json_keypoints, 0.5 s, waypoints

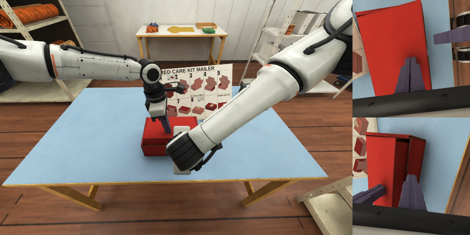R 417 -14 119, 53 2 -85, -85 0 -53, 0. L 494 34 142, -3 -17 -98, -100 -2 3, 1. Base. Head 0 46. Camera 151 0 568, 70 0 -72, 0 -100 0
{"right": {"points": [354.2, -15.9, 221.4, 425.8, -13.8, 124.6, 408.8, -13.7, 114.1]}, "left": {"points": [497.6, 54.7, 260.6, 483.8, 33.8, 142.8, 504.3, 34.2, 142.1]}, "base": [0.0, 0.0, 0.000], "head": [-0.002, 0.798]}

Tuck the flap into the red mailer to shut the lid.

{"right": {"points": [329.4, -26.8, 218.7, 410.6, -25.4, 129.6, 392.0, -24.3, 115.7]}, "left": {"points": [495.2, 54.8, 246.2, 478.8, 33.7, 128.5, 504.1, 34.2, 127.6]}}
